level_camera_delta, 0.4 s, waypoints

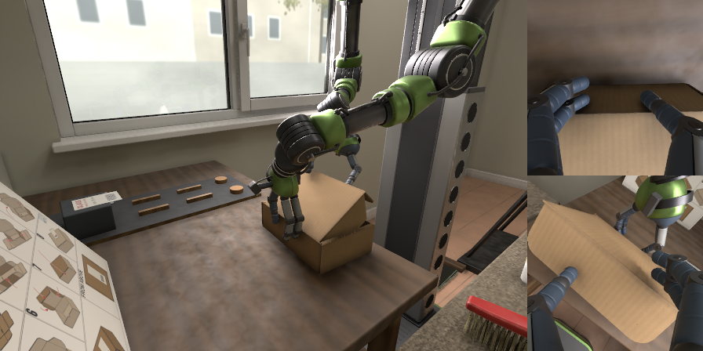R 166 250 700, -47 56 -68, -88 -35 32, 90, tips 0 -55 145, 12 51 147, -12 52 147. L 40 343 602, 0 100 0, -39 0 92, 62, tips 0 40 146, 12 -39 147, -12 -39 146. Base. Camera 410, -1 34 94, 100 2 0

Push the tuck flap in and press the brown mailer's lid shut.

R493513496503520527496t500504501i500501500m500500500 L500500500500500500499t500500500i500500500m500501501 B500500500
